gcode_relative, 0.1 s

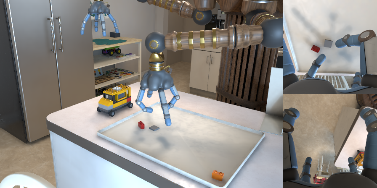R 752 -350 1233, 0 0 -100, 0 100 0, 195, tips 0 -110 179, 109 0 179, 0 109 179, -109 0 179. L 695 402 994, -6 1 -100, -99 16 6, 44, tips 0 33 165, 146 0 158, 0 -30 163, -145 0 158. Base. Camera 1128 1309 1439, -35 -87 -35, -93 37 1

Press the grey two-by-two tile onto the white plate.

T2 G91 G1 X0.2 Y0.4 Z-0.5 A-0.5 B-0.1 C-4.1 S42.8
T2 M100 (thumb) 0.0 -2.1 -0.3
